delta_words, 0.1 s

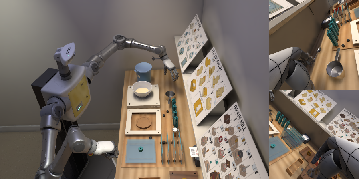R -181 1079 797, 16 99 4, 95 -16 26, 6, tips 16 35 134, 17 67 135, 7 47 80, -11 44 71. L 212 1260 1706, 6 100 -5, -60 8 80, 104, tips 9 10 133, 25 -111 135, 7 -112 136, -11 -113 132. Base. Camera 1432, -4 63 78, 100 6 0

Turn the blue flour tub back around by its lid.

R right 0 tipaway 0 open 1t500500500i500499500m500500500r500500500 L left 26 up 19 away 23 tipaway 2 cw 5 tipleft 2t500500500i500498499m500500500r500501500 B500500500
